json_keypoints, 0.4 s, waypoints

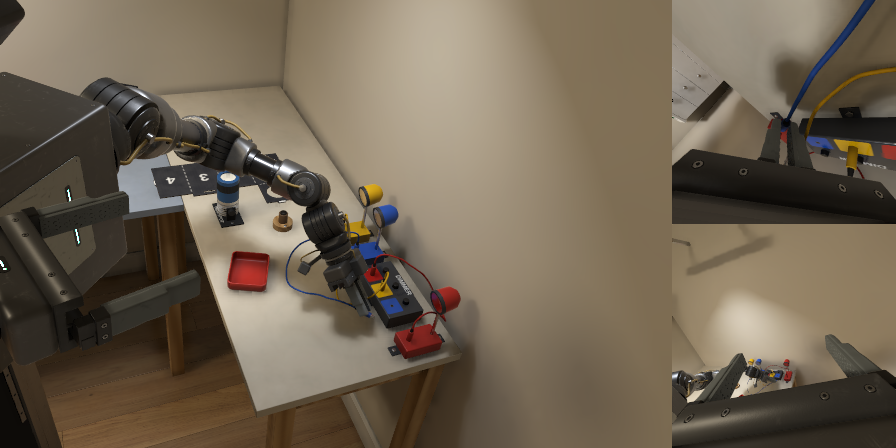R 386 -93 679, 47 88 -7, 88 -47 1, 110. L 466 499 60, 64 -23 -73, 6 97 -25, 11. Base. Camera 629 -394 1022, -21 74 -63, 92 37 12
{"right": {"points": [329.6, -199.0, 687.4, 328.4, -62.9, 678.1, 443.3, -123.8, 679.9]}, "left": {"points": [389.0, 525.7, 148.3, 466.8, 513.3, 56.5, 465.0, 483.7, 64.0]}, "base": [0.0, 0.0, 0.000]}

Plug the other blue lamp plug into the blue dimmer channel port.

{"right": {"points": [329.9, -198.8, 687.2, 328.7, -62.7, 677.9, 443.5, -123.6, 679.7]}, "left": {"points": [391.1, 511.6, 177.6, 462.5, 508.3, 80.7, 473.4, 495.2, 91.3]}}
